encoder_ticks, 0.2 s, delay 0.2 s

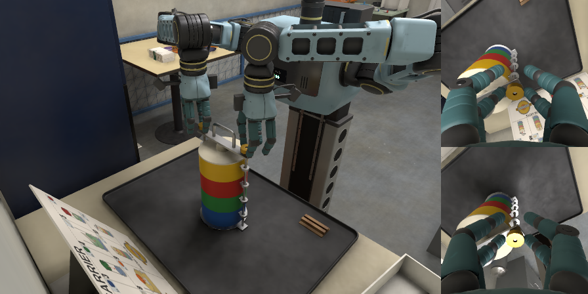R joints 103 15 -85 82 -79 100 8, 477 -16 260, 0 0 -100, -50 -87 0, 24, tips 18 -20 131, 19 20 131, -19 22 131, -19 -21 131. L joints 127 40 -113 105 -63 86 119, 443 145 260, 0 0 -100, 50 87 0, 25, tips 18 20 131, 19 -21 131, -19 -20 132, -19 21 132. Torso joints 673. Base. Camera 891 513 629, -57 -61 -55, -73 69 0
3217,2223,1083,2976,1148,3186,2134,24,18,-20,131,19,20,131,-19,22,131,-19,-21,131,3498,2497,764,3239,1336,3023,3397,25,18,20,131,19,-21,131,-19,-20,132,-19,21,132,673,0,0,2048

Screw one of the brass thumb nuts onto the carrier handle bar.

3214,2221,1085,2974,1146,3188,2088,0,18,1,121,19,-12,114,-19,-11,114,-19,11,114,3501,2497,760,3242,1339,3019,3445,18,18,18,131,19,-18,131,-19,-17,131,-19,17,131,673,0,0,2048
